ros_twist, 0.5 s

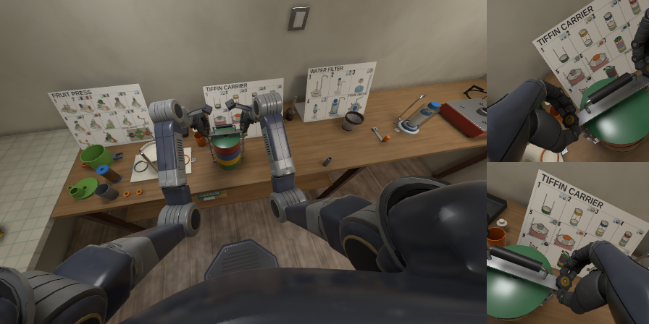R 586 -118 240, 3 23 -97, 99 -16 -1, 19, tips 14 30 124, 24 65 125, 7 64 125, -10 40 61, -21 40 56. L 594 43 241, -4 -21 -98, -99 15 0, 19, tips 17 -30 124, 24 -64 125, 6 -65 124, -9 -40 61, -21 -39 55. Base. Camera 102 -15 745, 52 -11 -84, -21 -98 0

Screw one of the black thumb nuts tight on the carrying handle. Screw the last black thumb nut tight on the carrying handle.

right_twist: {linear: {x: 0.000, y: 0.001, z: 0.001}, angular: {x: -0.01, y: 0.01, z: -1.17}}
right_gripper: {position: 0.018}
right_thumb: {thumb_x: -0.005, thumb_y: -0.030, thumb_z: 0.008}
right_index: {index_x: 0.002, index_y: 0.017, index_z: 0.003}
right_middle: {middle_x: 0.001, middle_y: 0.014, middle_z: 0.004}
right_ring: {ring_x: 0.000, ring_y: 0.000, ring_z: 0.001}
right_little: {little_x: 0.000, little_y: 0.000, little_z: 0.001}
left_twist: {linear: {x: 0.004, y: 0.001, z: 0.001}, angular: {x: 0.00, y: -0.01, z: -1.20}}
left_gripper: {position: 0.019}
left_thumb: {thumb_x: 0.000, thumb_y: 0.026, thumb_z: 0.006}
left_index: {index_x: 0.001, index_y: -0.013, index_z: 0.004}
left_middle: {middle_x: 0.000, middle_y: -0.014, middle_z: 0.004}
left_ring: {ring_x: 0.000, ring_y: 0.000, ring_z: -0.001}
left_little: {little_x: -0.002, little_y: 0.000, little_z: -0.001}
cmd_vel: {linear: {x: 0.000, y: 0.000}, angular: {z: 0.000}}
